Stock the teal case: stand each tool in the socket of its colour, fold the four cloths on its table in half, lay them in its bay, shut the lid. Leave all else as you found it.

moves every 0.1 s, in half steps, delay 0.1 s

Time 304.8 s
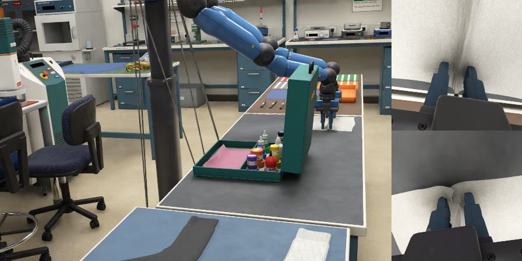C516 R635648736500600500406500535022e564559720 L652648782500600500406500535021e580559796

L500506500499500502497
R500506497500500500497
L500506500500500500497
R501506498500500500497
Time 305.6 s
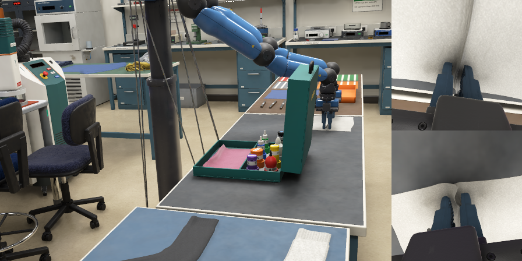C516 R635648736500600500406500535014e563559720 L652648782500600500406500535013e581558796

L500506500500500500497
R501506498500500500497
L497506500500500500497
R500506497500500500497
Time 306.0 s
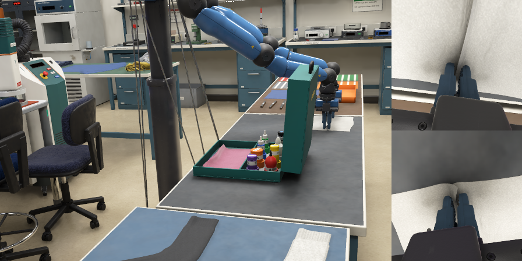C516 R635648736500600500406500535008e563559720 L652648782500600500406500535004e580559796

hold
L500506500499500502497
hold
hold
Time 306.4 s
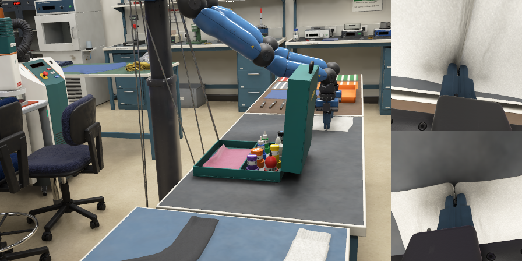C516 R635648736501600500406501534003e563560720 L652648782500600500406500535002e580558796

L500506500500500500507
hold
hold
hold
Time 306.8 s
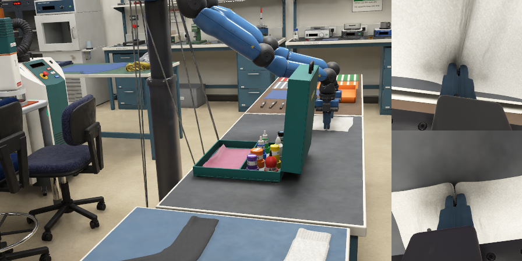C516 R635648736501600500406501534003e563560720 L652648782500600500406500535002e580559796

hold
R500498497499500502497 L500498500501500498492
R500490497498500499500 L500488500500498497500
R500476497498500496500 L500476500499498494500
R497466498499500494500 L499464502497500493500
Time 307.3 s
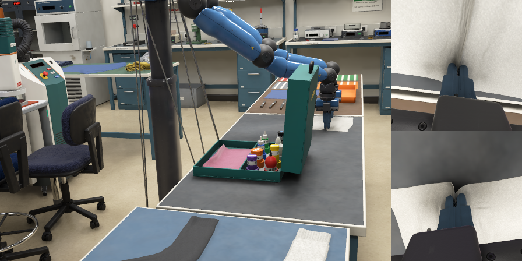C516 R636647736501600499406501534002e560564719 L653647782501600499406502534002e576565797

R498456499497500493500 L496456502497500493500
R498450499496500492500 L497450500499500492500
R498444499495500489500 L497444500498498489500
R497438498495498489500 L494438501496498488500
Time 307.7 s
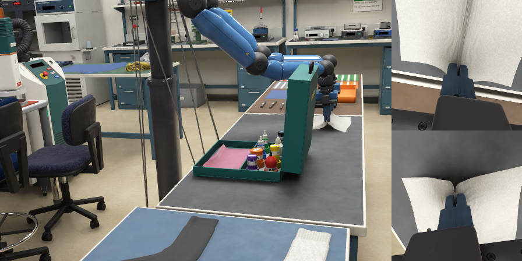C516 R635636736507600498406508534002e553571718 L652636782508600498406508534002e568572798

R492432497495498487500 L489432502495498487500
R488428499493498485500 L484426501495498487500
R481426499493498485500 L479426502494496484500
R477428498493496485500 L472430502494496484500
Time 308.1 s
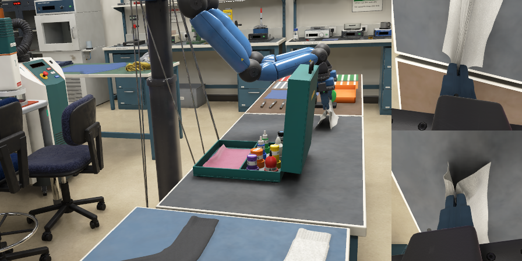C516 R634621736518598494407519532002e546576718 L649621782519598494407520532002e560579800

R466438493492494484500 L458440497493496485500
R454448489493494485500 L446450494495494487500
R443462484494494488500 L432468489495494489500
R436476480493494493500 L424482486494494491500
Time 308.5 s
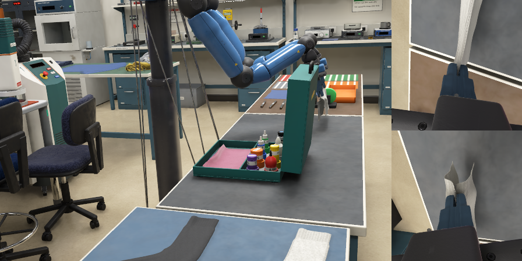C516 R625608735530595490409531527002e535583717 L639608781530595490409532527002e548586802

R433486480493494495500 L421492484495492494500
R432490482493494495500 L421496484496492495500
R431492481495494494500 L421498484496494495500
R432492479495494494500 L421500484495494494500
